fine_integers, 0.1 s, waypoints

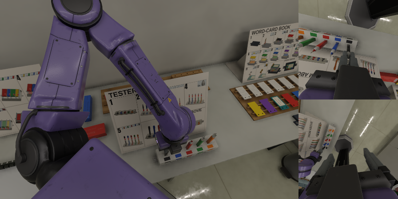R 380 -188 416, 0 0 -100, 0 -100 0, 94. L 289 87 129, 0 0 -100, -79 62 0, 11. Base. Head 36 54. Camera 109 43 671, 48 35 -81, 59 -81 0
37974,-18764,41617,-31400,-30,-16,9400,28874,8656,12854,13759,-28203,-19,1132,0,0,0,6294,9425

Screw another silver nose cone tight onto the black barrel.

38012,-18739,41641,-31403,-25,-20,9400,28822,8593,12826,1718,-31360,103,0,0,-1,-1,6265,9411
